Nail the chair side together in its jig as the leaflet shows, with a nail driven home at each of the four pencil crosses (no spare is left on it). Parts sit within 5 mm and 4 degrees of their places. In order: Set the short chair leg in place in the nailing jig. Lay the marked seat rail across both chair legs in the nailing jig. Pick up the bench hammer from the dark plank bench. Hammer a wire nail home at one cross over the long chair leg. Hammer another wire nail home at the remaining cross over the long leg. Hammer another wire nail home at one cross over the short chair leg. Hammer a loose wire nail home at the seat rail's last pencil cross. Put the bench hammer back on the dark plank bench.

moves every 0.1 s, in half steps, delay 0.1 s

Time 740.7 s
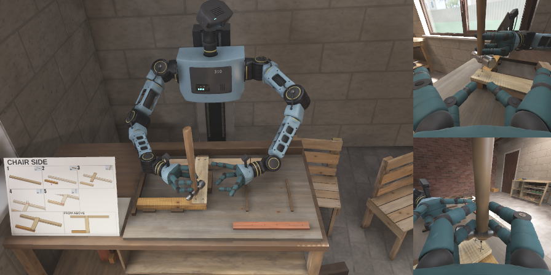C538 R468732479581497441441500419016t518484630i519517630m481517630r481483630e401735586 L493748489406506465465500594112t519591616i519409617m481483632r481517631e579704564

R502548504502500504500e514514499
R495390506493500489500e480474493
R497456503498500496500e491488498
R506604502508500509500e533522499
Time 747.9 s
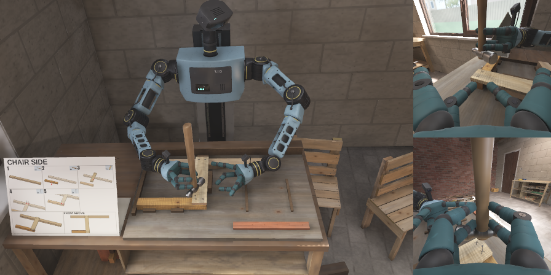C538 R468737480581500442442500419016t518484630i519517630m481517630r481483630e401736586 L493748489406506465465500594112t519591616i519409617m481483632r481517631e579704564

R499526504
R499510504
R500502503
hold
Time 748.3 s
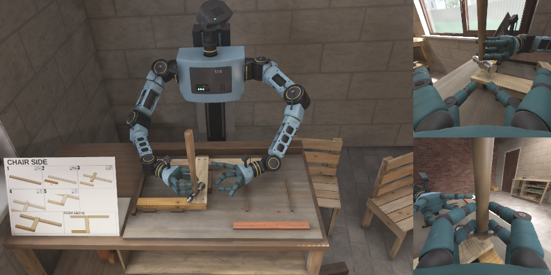C538 R468741481581499442442499419016t518484630i519517630m481517630r481483630e403738587 L493747489406506465465500594112t519591616i519409617m481483632r481517631e579704564

hold
hold
R496410502494500492500
R493356502490500487500
R500474500498500499500e499490492
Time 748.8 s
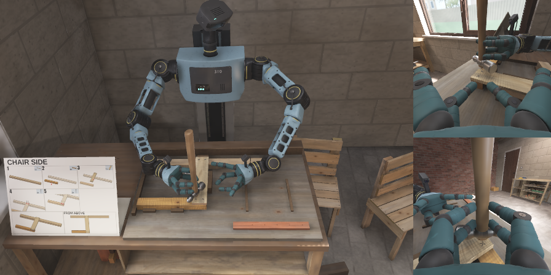C538 R468738480581499442442499419016t518484630i519517630m481517630r481483630e402737587 L493748489406506465465500594112t519591616i519409617m481483632r481517631e579704564

R507638501510500513500e538528498
R504562501503500505500e517514499
R496392505492500488500e480472493
R499456504497500497500
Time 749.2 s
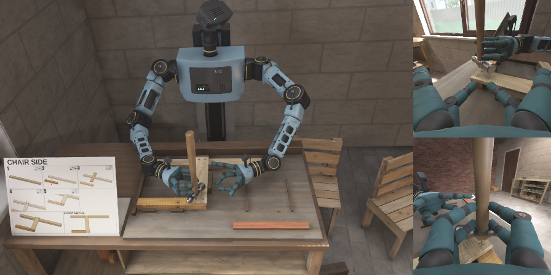C538 R468741480581500442442499419016t518485630i519517630m481517630r481483630e403738586 L493747489406506465465500594112t519591616i519409617m481483632r481517631e579704564

R505604504507498511500
R502548504505500504500
R496390507493500489500e480474493
R499456504498500496500e487486497
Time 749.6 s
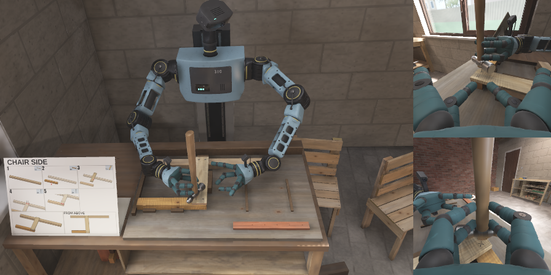C538 R468741480581500442442499419016t518485630i519517630m481517630r481483630e404738586 L493747489406506465465500594112t519591616i519409617m481483632r481517631e579704564

R506604502507500511500e530520496
R502548504503500503500e516514500
R496390507492500488500e480474493
R499456504498500496500e490488497
